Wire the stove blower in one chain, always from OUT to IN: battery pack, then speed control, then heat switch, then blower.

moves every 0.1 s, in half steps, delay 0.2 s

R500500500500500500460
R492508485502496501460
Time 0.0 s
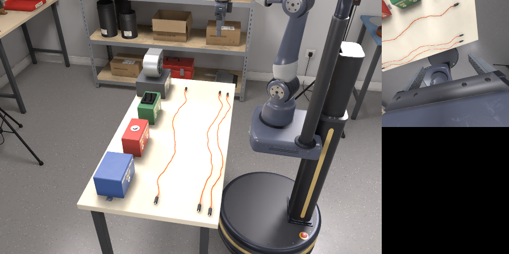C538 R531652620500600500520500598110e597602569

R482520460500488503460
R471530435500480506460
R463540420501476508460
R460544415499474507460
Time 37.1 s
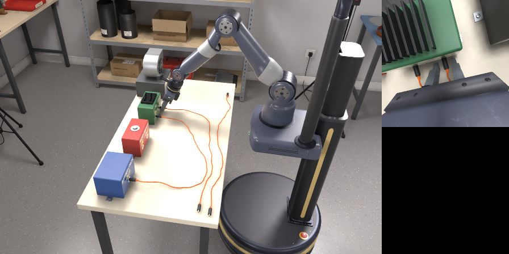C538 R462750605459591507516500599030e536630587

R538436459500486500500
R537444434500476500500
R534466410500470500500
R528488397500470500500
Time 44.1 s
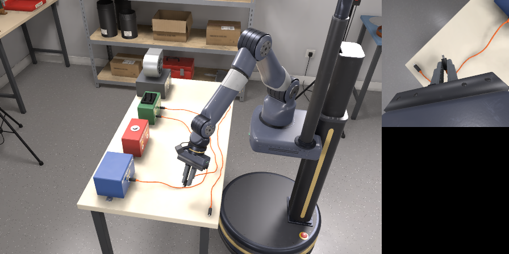C538 R494739467474591466421500561011e553626527

R460500552500536500500
R458500554500536500500
R457500553499536502500
R457500553499536502500
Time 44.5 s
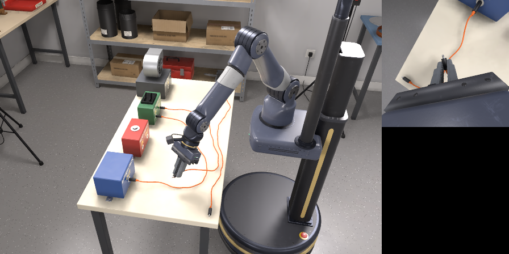C538 R485739478466591475440500580011e551626530

R458500551500536500500
R458502551500536500500
R458502551500536500500
R457502553500536500500
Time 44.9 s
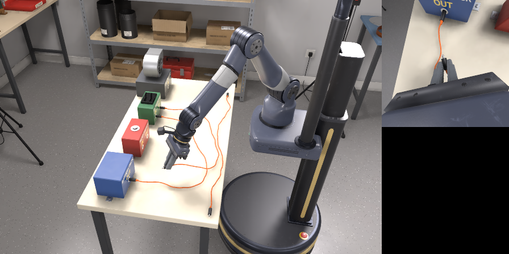C538 R475739489460591485464500593011e548627533

R457502553502536501500
R458502551502536501500
R459502547500534500500
R461502545500532500500
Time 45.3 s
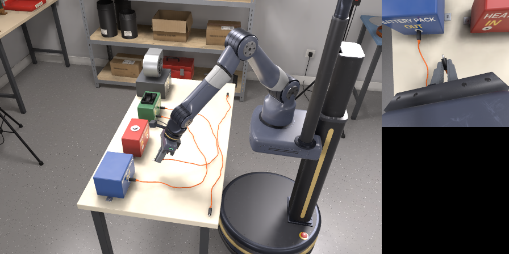C538 R465740500458590496491500600011e543629535

R470502537500526500500
R478500528500520500500
R488500516500510500500
hold
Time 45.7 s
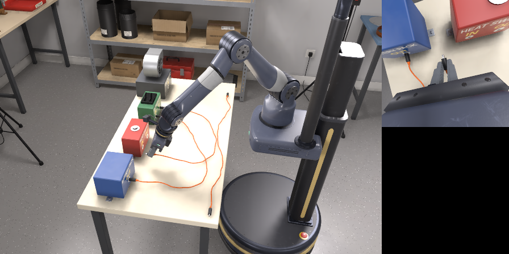C538 R457741509458591506513500599011e538633536

hold
hold
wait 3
R503506518
R504516538
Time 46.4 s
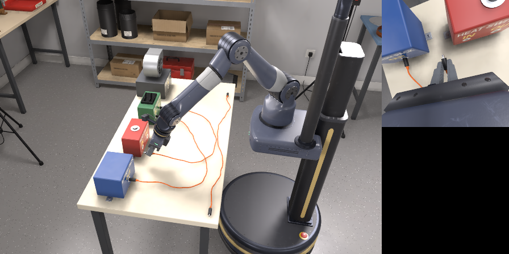C538 R455741510458591507516500599011e537634537

R505522552499502502500
R504526559
R501526557
R496520547
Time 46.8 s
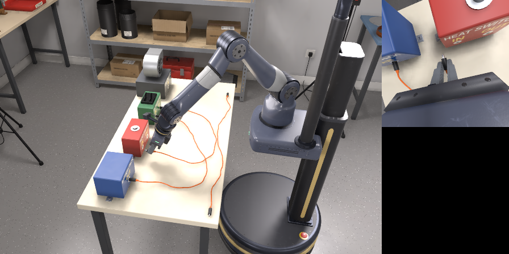C538 R456745519458590507517500599011e536634539

R490512533
R484506521
R484502512
R486500507
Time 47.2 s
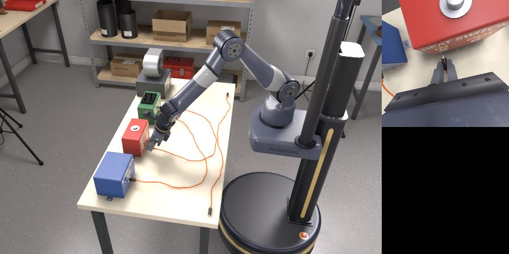C538 R454749527458590507516500599011e533635544

R489498504
R487496502
R486496504
R483496504
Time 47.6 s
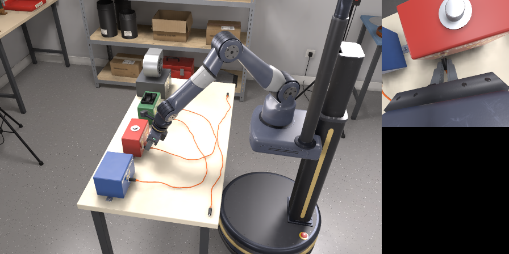C538 R451750529458591507517500599011e531637545

R483496504
R485496502
R485496502
hold
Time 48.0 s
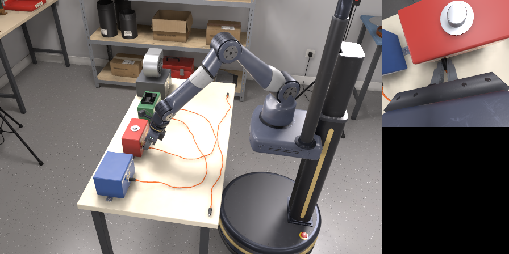C538 R449750529459591507517500599011e530638545

hold
R490496502
R496498502
R503498500
R506498500
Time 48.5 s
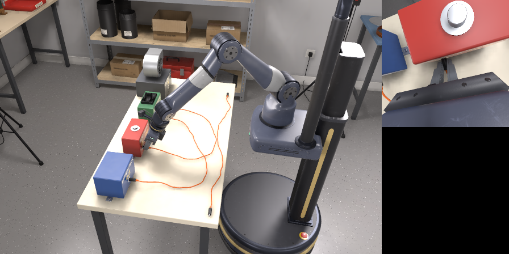C538 R449750529459591507517500599011e530638545

R507496501
hold
hold
R503498503
hold
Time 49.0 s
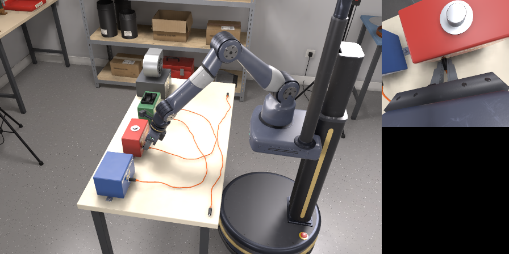C538 R449750529458590507517500599011e531637545

hold
hold
R502498501
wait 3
R502498501500500500519
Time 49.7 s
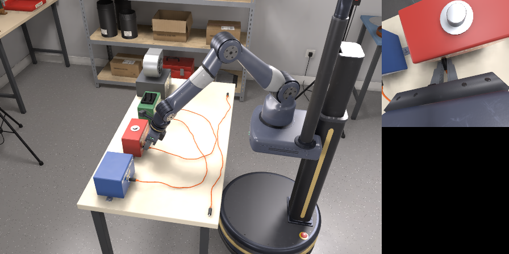C538 R449750529458590507517500599011e531637545

hold
hold
hold
R506492500
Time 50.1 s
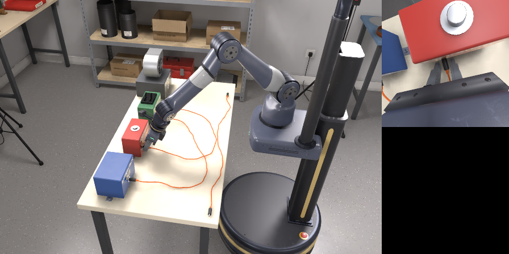C538 R449750529458591507517500599029e531637545

R518468497500498500500
R532446488500494500500
R544440474500484500500
R550446461500472500500
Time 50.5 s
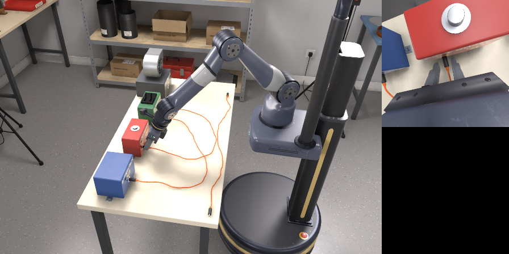C538 R451746528458590506515500599030e532635545

R552462450498466499500
R553480440498464499500
R553490433500464500500
R553496433500464500500
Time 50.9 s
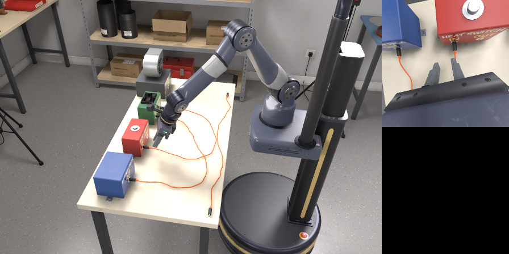C538 R462736519458591497494501600030e542626545

R552496434500464500500
R553496433500464500500
R555496431498464499500
R553496433498466499500
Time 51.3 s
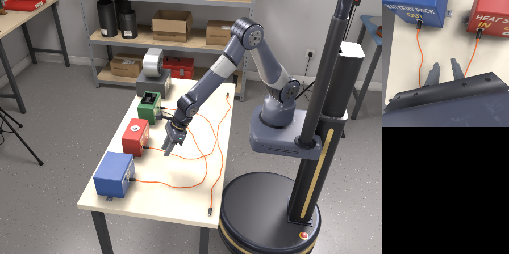C538 R474735504460591486467500594030e548622541

R554496435500464500500
R555496434500464500500
R553496433498464499500
R553496433498464499500
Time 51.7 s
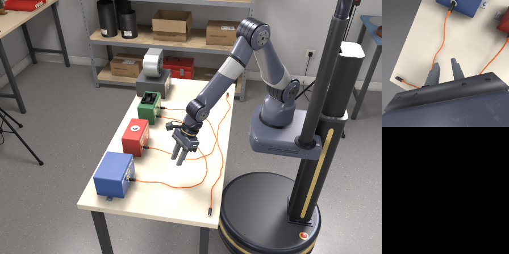C538 R486735489466591476443500582030e553621537

R555496434500464500500
R554496435500464500500
R555498434500464500500
R555500434497464500500
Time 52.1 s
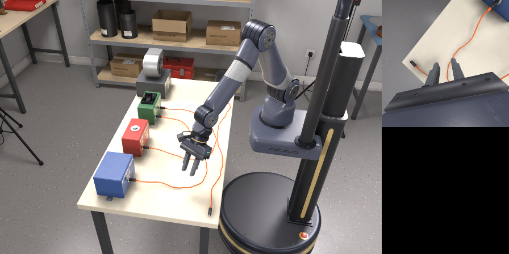C538 R498734474474591468423500563030e557620533

R555504437497466500500
R554508438500466500500
R550518440500466500500
R545528449500468500500
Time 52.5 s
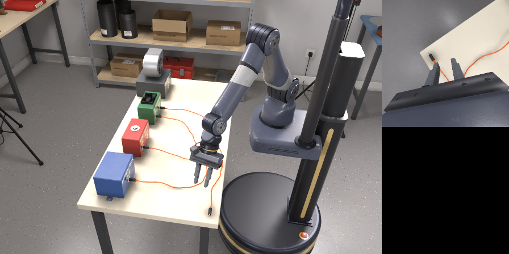C538 R510735459483591461409500540030e560622527

R532536467500472500500
R517536483498478499500
R507520495
R502504501500498500500
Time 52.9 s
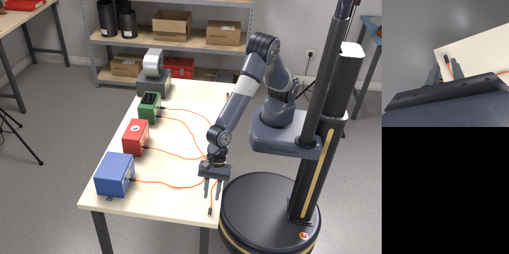C538 R518742449492591459402500519030e560626520

hold
hold
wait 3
R498522499
R495542493
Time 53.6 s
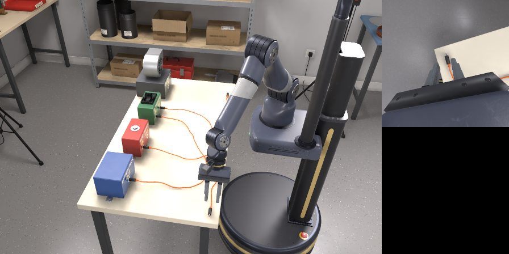C538 R519743449494591458401500516030e558628519

R495548493
R497542495
R498532496
R500524497
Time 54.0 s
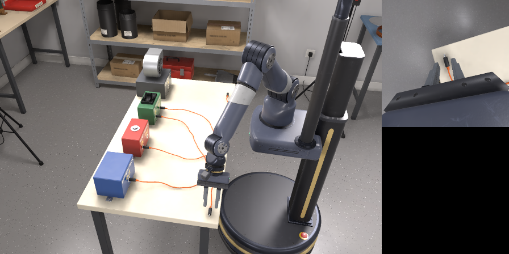C538 R518749448494591458401501516030e555633515

R500514500
hold
hold
R502500501499500502470
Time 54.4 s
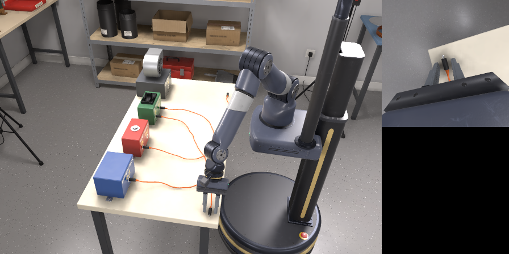C538 R518756447494591458401501516030e554637513

hold
hold
hold
hold
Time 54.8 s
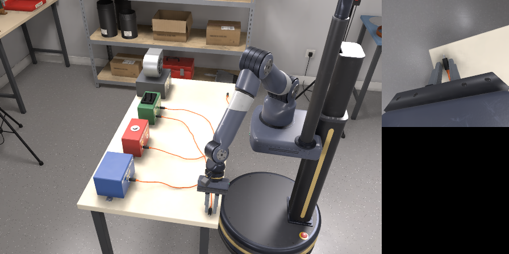C538 R518756447494590458401500516019e554637513

R499500502
hold
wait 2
R499478502
R496452505500504500500
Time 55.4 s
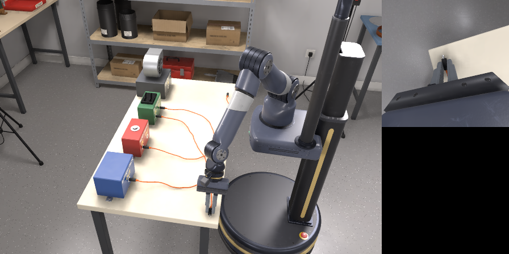C538 R518756447493590458401500516012e554637513

R493434515500516500500
R485434527500528500500
R472442542500534500500
R461460557500534500500
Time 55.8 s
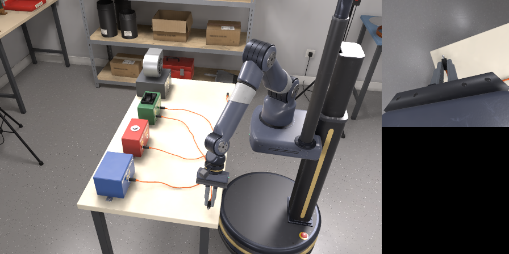C538 R516746449490590459403500524012e556631516

R455478567500536500500
R454492571500536500500
R455498573500536500500
R455498573500536500500
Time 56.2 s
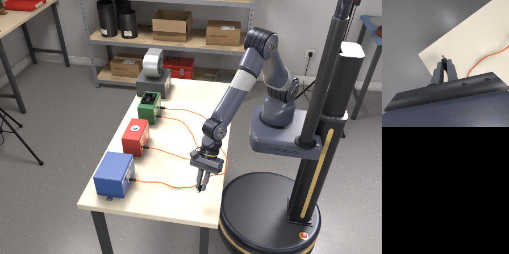C538 R507739461479590463413500549012e558624525

R454498571502536501500
R453498573502536501500
R454498574500536500500
R453498573500536500500
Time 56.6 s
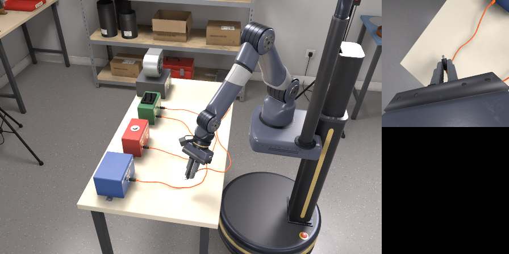C538 R496739477470591470430500571012e556622531

R453500573500536500500
R454502571500534500500
R453502573502536501500
R451500571502536501500
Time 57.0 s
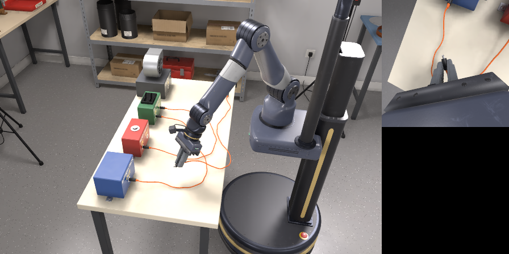C538 R486739492463591479451500587012e553622536

R454500568500534500500
R452502570500536500500
R451502569500536500500
R451502569500536500500
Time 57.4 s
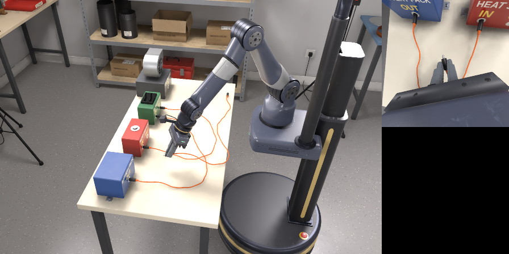C538 R476739506459591489473500596012e548623540

R452502567502534501500
R456504563502532501500
R464504551500528500500
R474502539500520500500
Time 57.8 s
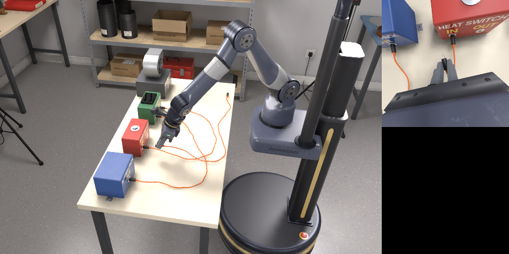C538 R463740522458591502503500600012e543626544

R486498522500510500500
hold
R502498501
hold
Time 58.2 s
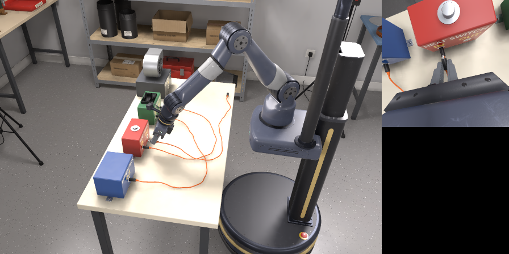C538 R458741529459591507516500599012e539628546

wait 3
R504508520
R504518541
R505524555499500502500
R507526559
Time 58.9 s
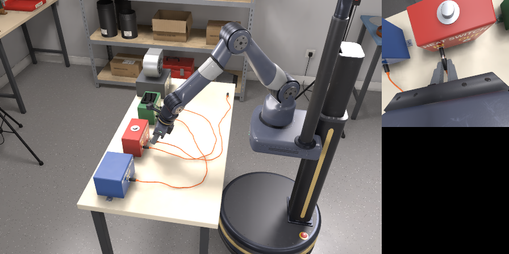C538 R458742530459591507516500599012e538629547

R501526557
R496522550502502501500
R490514536
R484506521
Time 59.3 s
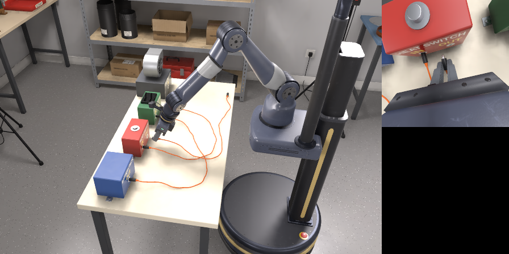C538 R458748542458591506516500599012e535630552

R485500511
R485498505
R486498504
R489498504
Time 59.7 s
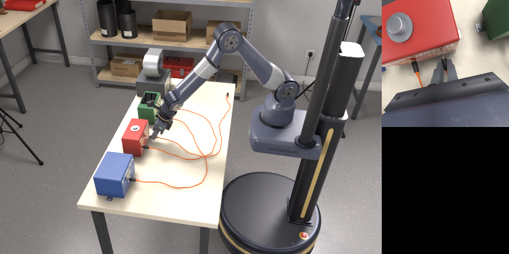C538 R455750547458590507516500599012e533632555

R486498504
R483498504
R482498505
R483498504
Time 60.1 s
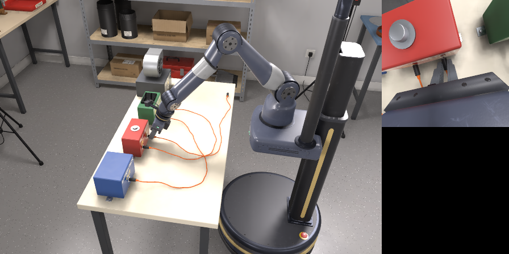C538 R453750547459591507516500599012e532633555

R485498505
hold
hold
R492498503
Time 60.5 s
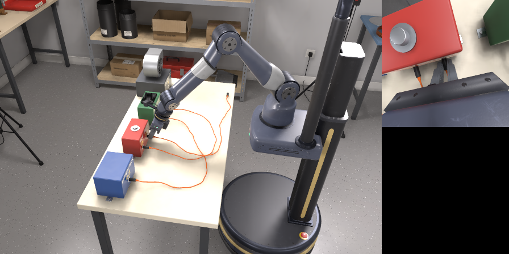C538 R452750548459591507516500599012e531634555

R496498502
R502498501
R507498501
hold
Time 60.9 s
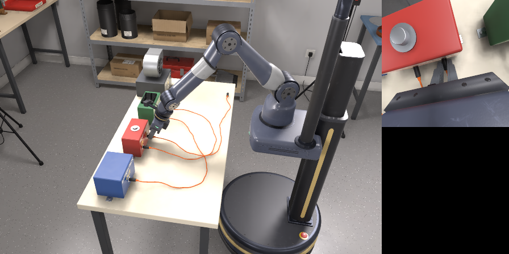C538 R452750548458591507516500599012e531634555

R507498501
hold
hold
R502498501500500500500
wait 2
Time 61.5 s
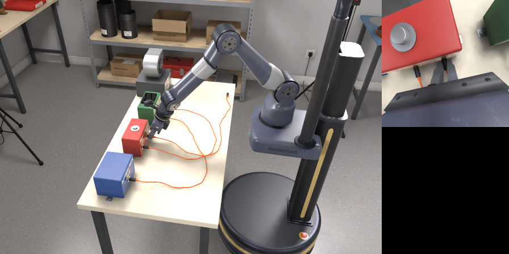C538 R452750548457590507516500599012e532633555

hold
R504498501500500500518
hold
hold
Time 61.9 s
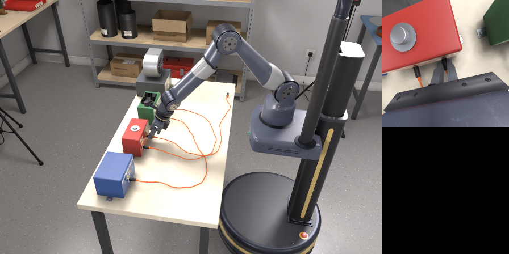C538 R452750548457590507516500599012e532633555

hold
hold
R502498501
R507488501
R521464500
